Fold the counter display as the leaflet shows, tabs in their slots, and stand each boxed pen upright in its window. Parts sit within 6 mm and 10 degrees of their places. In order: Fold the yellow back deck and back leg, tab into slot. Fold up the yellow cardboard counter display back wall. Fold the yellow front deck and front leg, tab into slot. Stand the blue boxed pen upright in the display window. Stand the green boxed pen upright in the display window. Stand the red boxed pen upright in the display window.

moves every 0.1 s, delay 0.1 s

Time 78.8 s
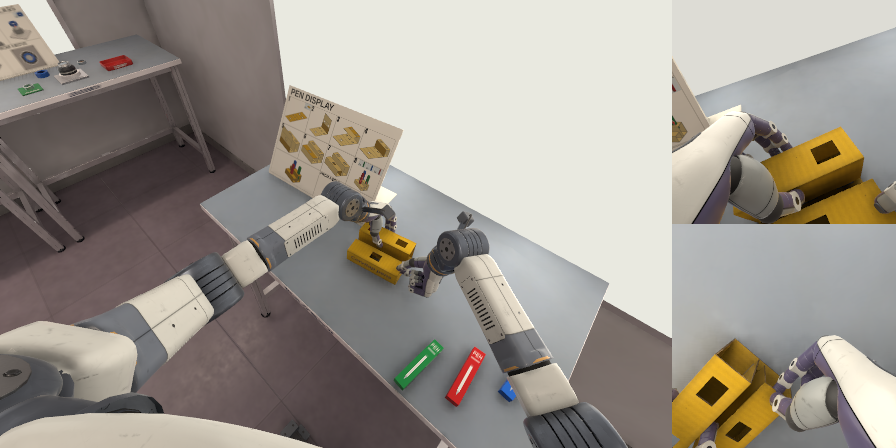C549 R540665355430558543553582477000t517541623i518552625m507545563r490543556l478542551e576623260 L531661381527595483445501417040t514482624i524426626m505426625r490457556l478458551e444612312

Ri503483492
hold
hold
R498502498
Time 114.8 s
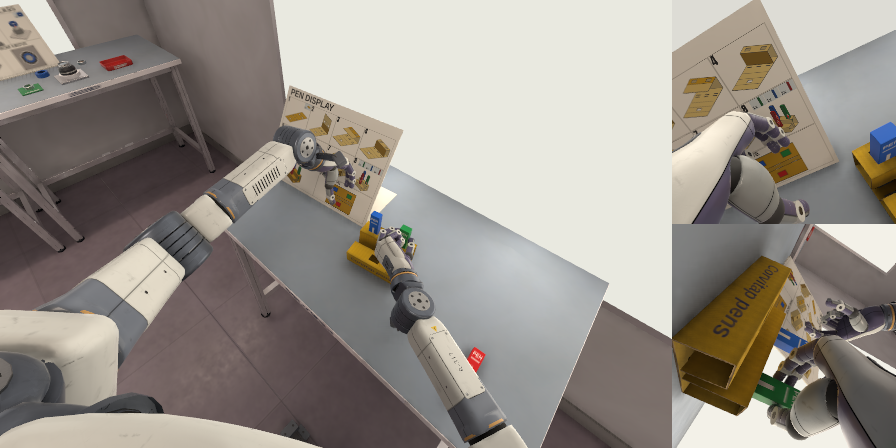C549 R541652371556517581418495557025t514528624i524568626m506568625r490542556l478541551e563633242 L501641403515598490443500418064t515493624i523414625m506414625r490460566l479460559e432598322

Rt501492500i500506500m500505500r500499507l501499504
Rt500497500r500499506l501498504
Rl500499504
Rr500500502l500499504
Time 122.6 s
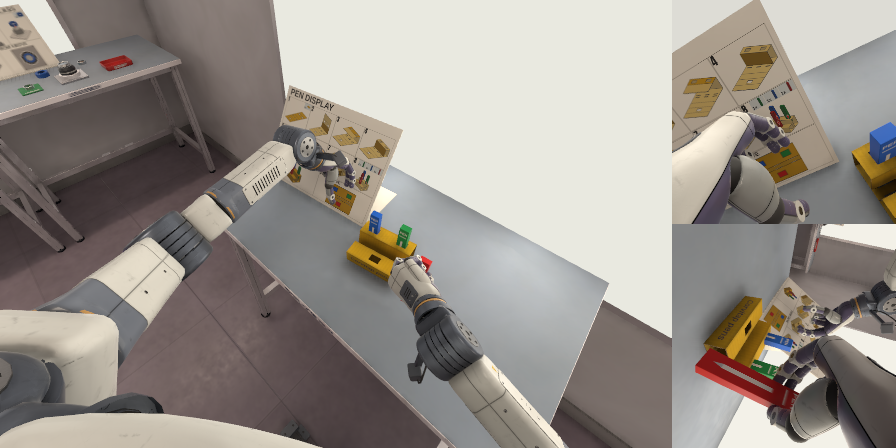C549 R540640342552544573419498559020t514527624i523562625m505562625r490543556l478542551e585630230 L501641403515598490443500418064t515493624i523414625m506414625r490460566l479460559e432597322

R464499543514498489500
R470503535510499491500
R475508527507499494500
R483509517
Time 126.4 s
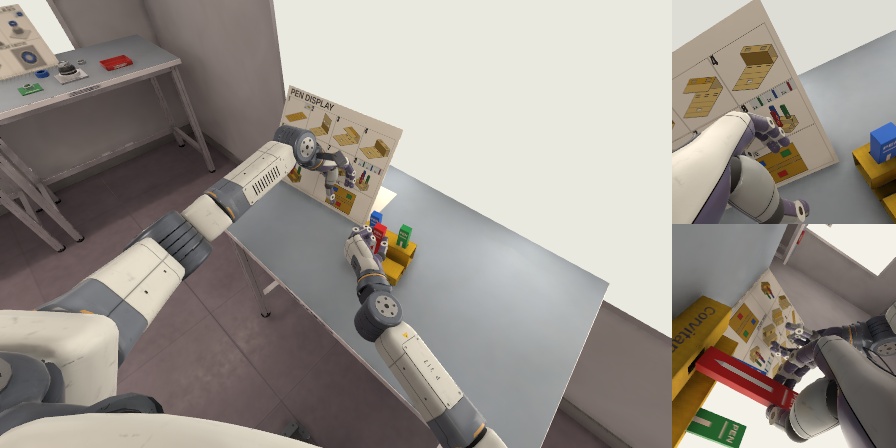C549 R522640363556516582418495557020t516527624i523562625m507562625r490543556l478542551e560634242 L501641403515598490443500418064t515493624i523414625m506414625r490460566l479460559e432597322

R500502500
R499503500t502520494
R499503500
R500503500
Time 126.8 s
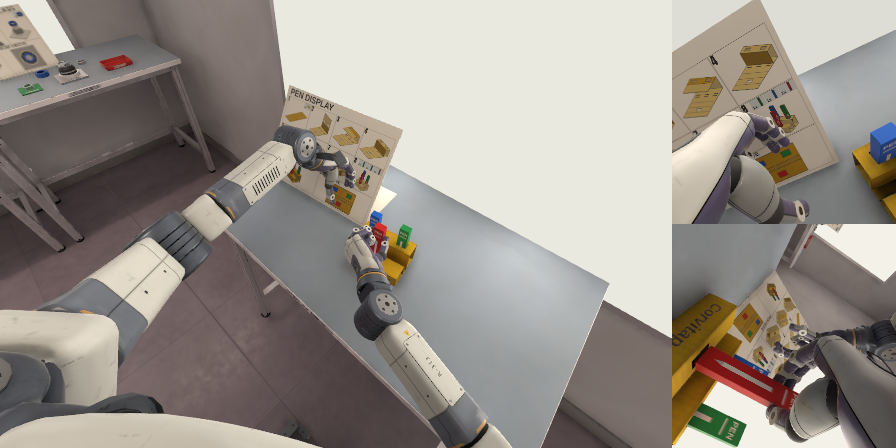C549 R522641363556516581418499557020t516527624i523562625m507562625r490543556l478542551e561633243 L501641403515598490443500418064t515493624i523414625m506414625r490460566l479460559e432597322

R500503500
R501503499
hold
R501501500
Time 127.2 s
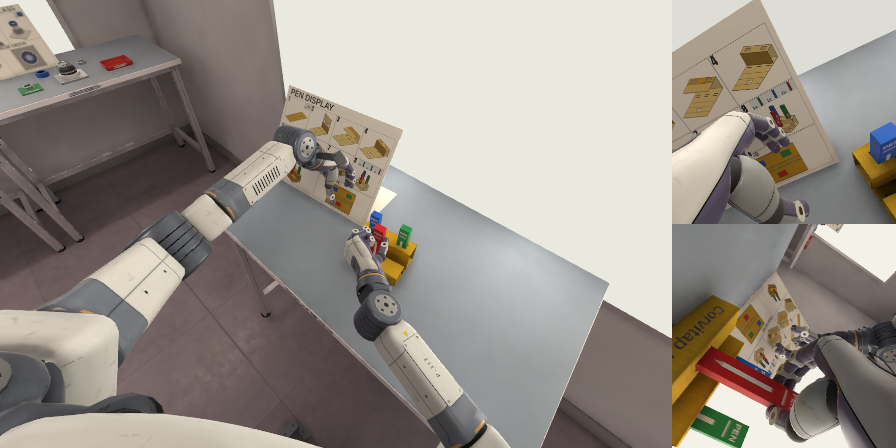C549 R522642364556516581418499557020t516527624i523562625m507562625r490543556l478542551e560633243 L501641403515598490443500418064t515493624i523414625m506414625r490460566l479460559e432597322

R500500501t501521494i499489497m499491497
R499500501
R498500500
hold
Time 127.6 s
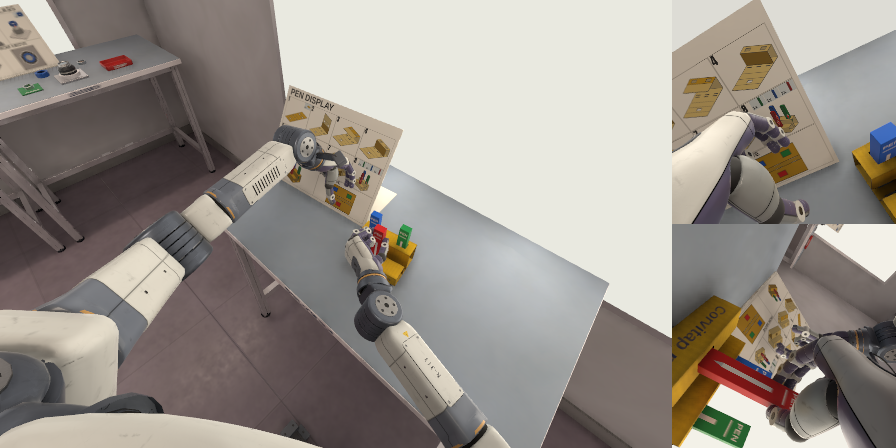C549 R522642364556516581418499557020t515527624i523562625m506563625r490543556l478542551e560633243 L501641403515598490443500418064t515493624i523414625m506414625r490460566l479460559e432597322

R499500499
R500500499
R501501500
hold
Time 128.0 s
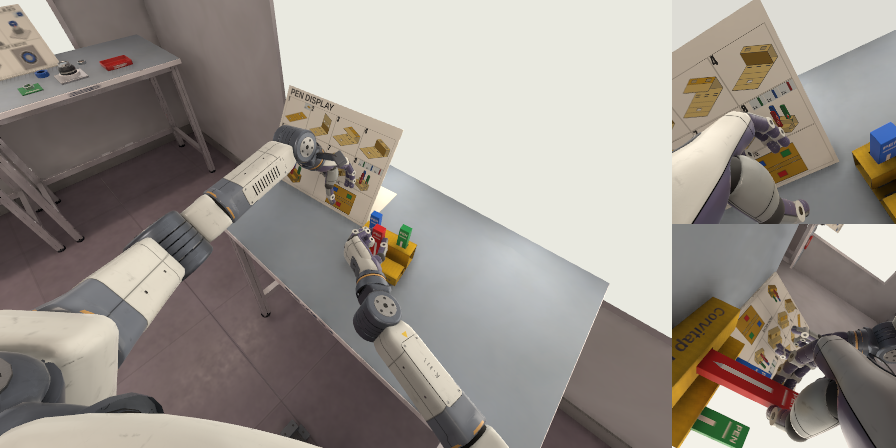C549 R522642363556516581418499557020t515527624i524562625m506563625r490543556l478542551e560633242 L501641403515598490443500418064t515493624i523414625m506414625r490460566l479460559e432597322

hold
hold
R500504500e502499502
R500509500
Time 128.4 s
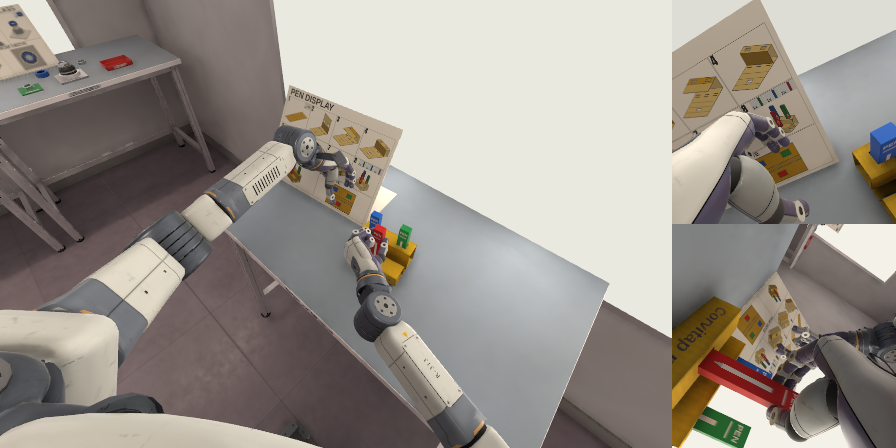C549 R522642364556516581418499557020t515527624i524562625m506563625r490543556l478542551e560633242 L501641403515598490443500418064t515493624i523414625m506414625r490460566l479460559e432597322

R501513501
R500514501
R500514501
R500513500
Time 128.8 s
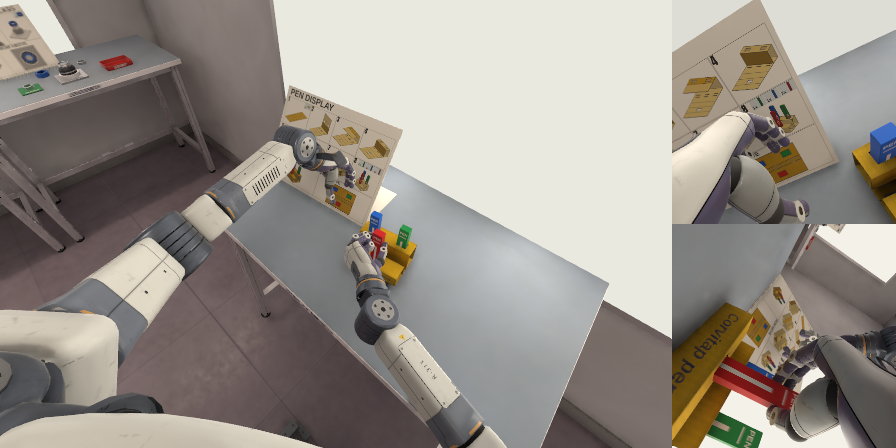C549 R522648364556516581418499557020t515527624i524562625m506563625r490543556l478542551e560634242 L501641403515598490443500418064t515493624i523414625m506414625r490460566l479460559e432597322

R500510500
R500507501
R500504501
hold
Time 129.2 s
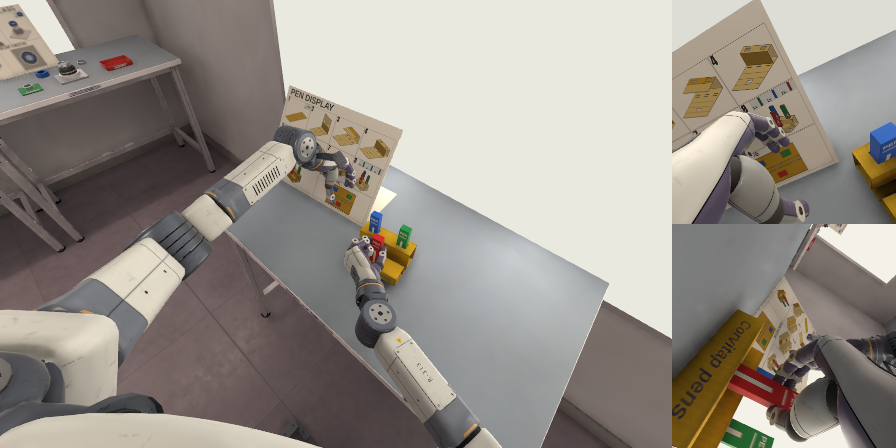C549 R522651364556516581418499557020t515527624i524562625m506563625r490543556l478542551e559634242 L501641403515598490443500418064t515493624i523414625m506414625r490460566l479460559e432598322

hold
Rt501516495i499492497m500493497
Rt500505499i500497499m500498499
Rt500499500i500501500m500501500
Rt500497500i500503500m500503500
Rt500496500i500505500m500505500
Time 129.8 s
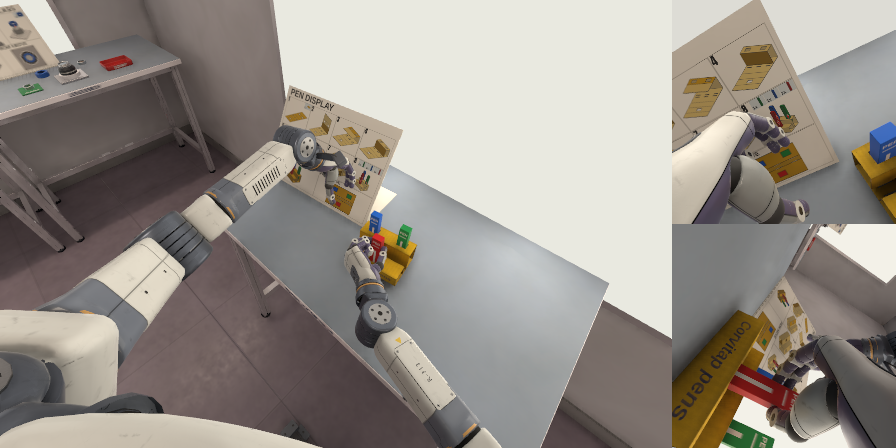C549 R522652364556516581418499557023t514525624i524563625m506563626r490543556l478542551e558634242 L501641403515598490443500418064t515493624i523414625m506414625r490460566l479460559e432598322

Rt501489500i500515500m500514500r500498504l501498502
Rt501492500i500512500m500511500r500499503l500499503
Rt500496500i500507500r500498507l501498506
Rr500500504l500499504
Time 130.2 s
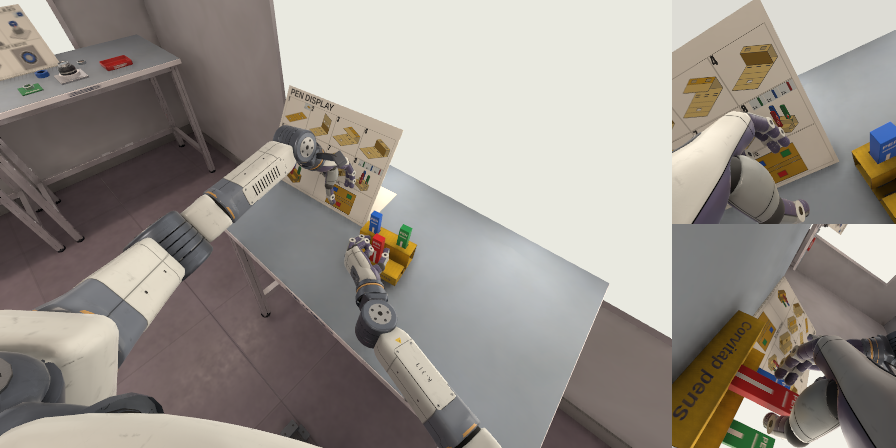C549 R522652364556516581418499557044t515517624i524575626m507575626r490542559l479541553e558634242 L501641403515598490443500418064t515493624i523414625m506414625r490460566l479460559e432598322

Rt500501500r500500504
Rr500500502l500500502
Rr500500502
Rl500500502
Rr500499501
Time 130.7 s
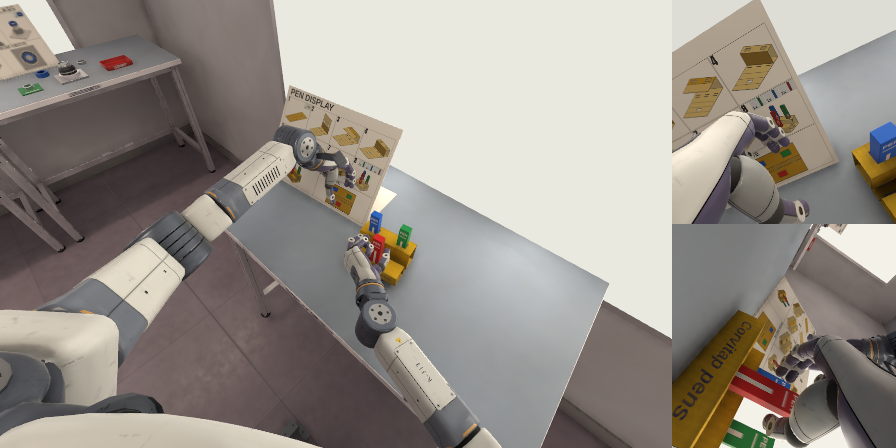C549 R522652364556516581418499557044t515517624i524576625m507577626r490541564l478540558e558634242 L501641403515598490443500418064t515493624i523414625m506414625r490460566l479460559e432597322

R500499498r500499501
R498496488r500499501
R498492477
R510485467
R527479463
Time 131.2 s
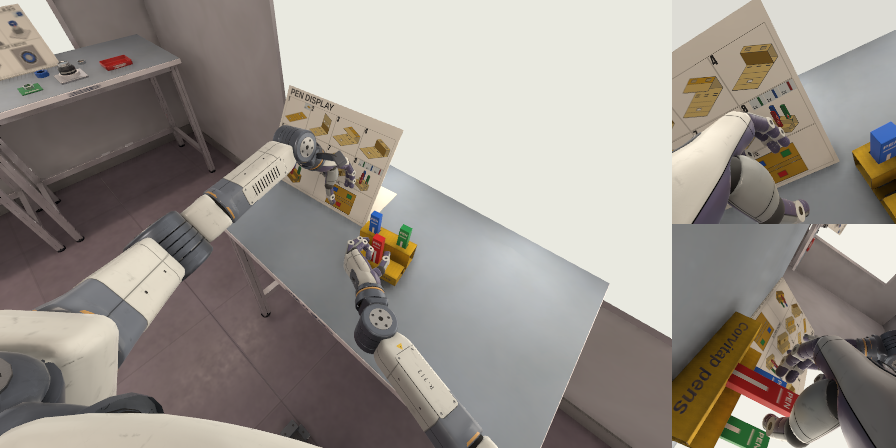C549 R522650359556516581418499557044t515517624i524576625m507577626r490540566l478540559e560635238 L501641403515598489443500418064t515493624i523414625m506414625r490460566l479460559e432597322

R542476465
R549476472
R549478481e548488481
R544481488e543486487
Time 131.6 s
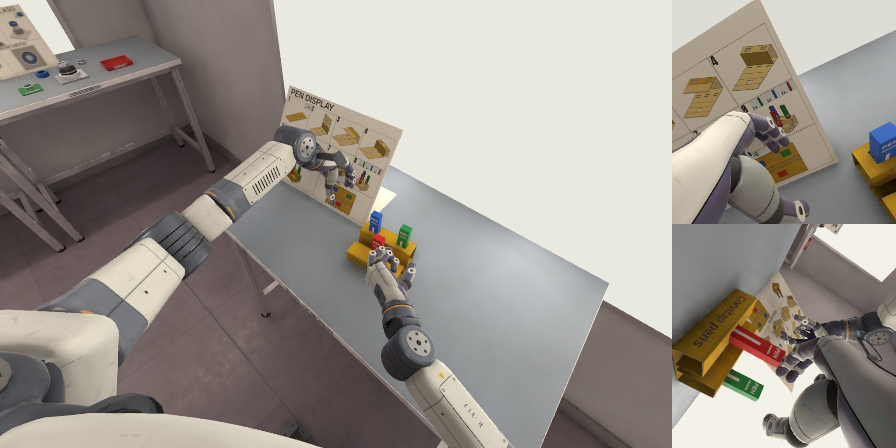C549 R536641346556516582418499557044t515517624i524576625m507577626r490540566l478540559e575634226 L501641404515598490443500418064t515493624i523414625m506414625r490460566l479460559e432598322

R535485492e533487491
R528488494e525490492
R515493496e513494495
R506497499e505498498
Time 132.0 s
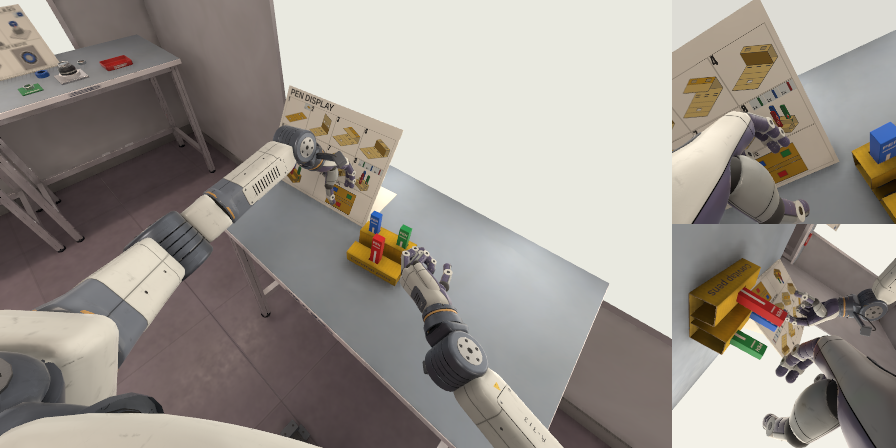C549 R551635342556516582418499557044t515517624i524576625m507577626r490540566l478540559e590629221 L501641403515598490443500418064t515493624i523414625m506414625r490460566l479460559e432598322

Re500500499 L500500500
hold
hold
hold
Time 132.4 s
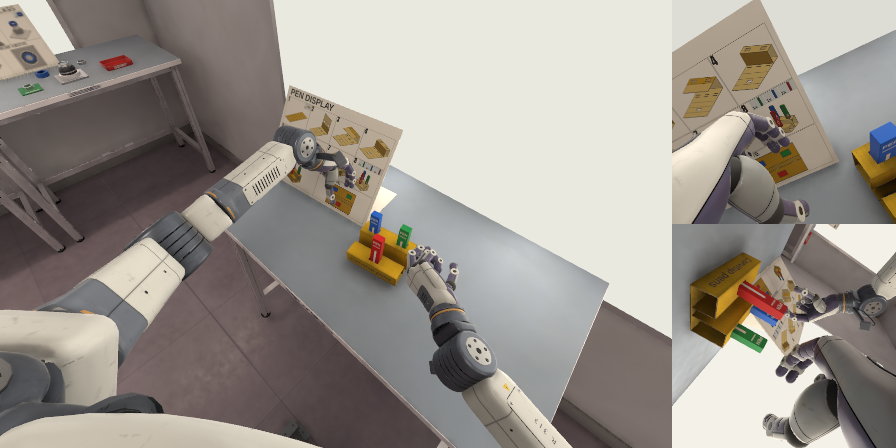C549 R552634342556516581418499557044t515517624i524576625m507577626r490540566l478540559e591628221 L501641403515598490443500418064t515493624i523414625m506414625r490460566l479460559e432598322

hold
hold
hold
hold
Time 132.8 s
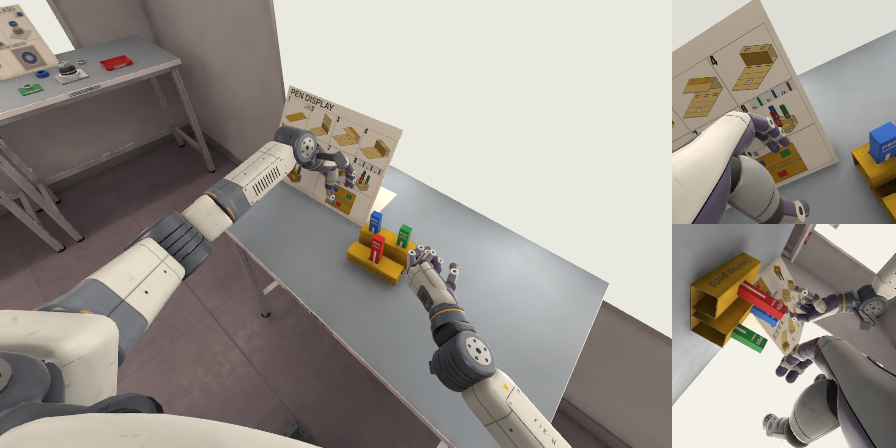C549 R552634342556516581418499557044t515517624i524576625m507577626r490540566l478540559e591628221 L501641403515598490443500418064t515493624i523414625m506414625r490460566l479460559e432598322

hold
hold
hold
hold
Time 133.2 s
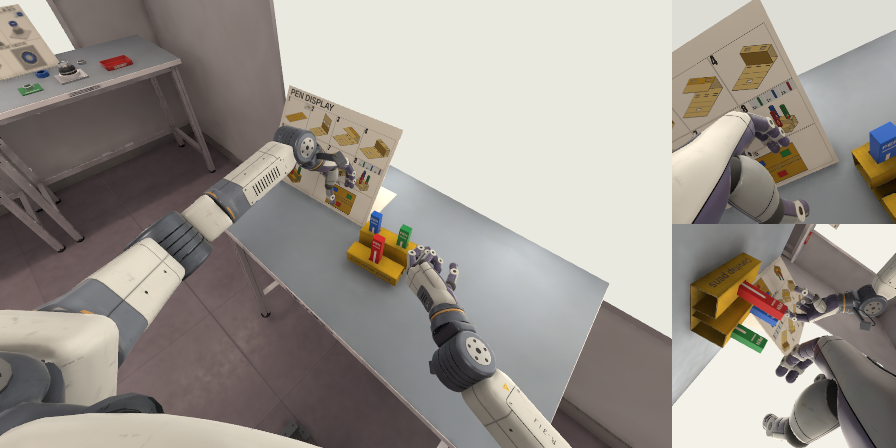C549 R552634342556516581418499557044t515517624i524576625m507577626r490540566l478540559e591628221 L501641403515598490443500418064t515493624i523414625m506414625r490460566l479460559e432598322

done
